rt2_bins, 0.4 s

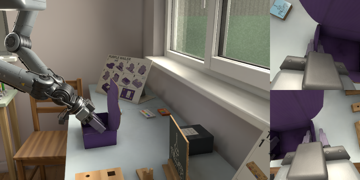R 332 -115 96, 65 16 -75, 24 -97 0, 30. L 291 102 34, 65 17 -74, 25 -97 0, 12. Base. Camera 453 -1025 525, 2 96 -29, 100 -2 -1

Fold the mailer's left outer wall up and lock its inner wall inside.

0 128 123 113 128 128 128 174 127 128 114 127 128 128 227 128 128 128
